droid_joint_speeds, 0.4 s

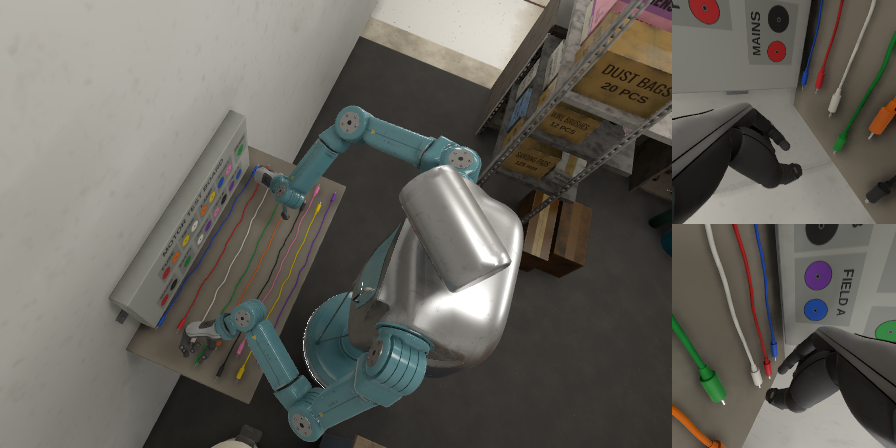R joints 78 20 -124 78 27 -80 74, 536 -264 43, 3 -71 -71, 100 4 1, 14, tips 15 26 124, 15 68 126, 6 44 74. L joints 18 29 -31 104 -22 -87 17, 473 356 94, -1 70 -71, -100 -3 -2, 13, tips 15 -27 124, 15 -67 125, 6 -44 74. Torso joints 419. Base. Camera 224 421 1346, 3 -42 -91, -92 -37 14

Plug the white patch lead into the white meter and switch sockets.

[0.02, 0.02, 0.01, 0.03, 0.00, -0.01, 0.00, 0.86, 0.000, 0.000, 0.000, 0.000, 0.000, 0.000, 0.000, 0.000, 0.000, 0.24, -0.39, -0.19, -0.65, -0.23, 0.19, 0.17, 0.87, 0.000, 0.000, 0.000, 0.000, 0.000, 0.000, 0.000, 0.002, 0.002, 0.000, 0.000, 0.000, 0.000]
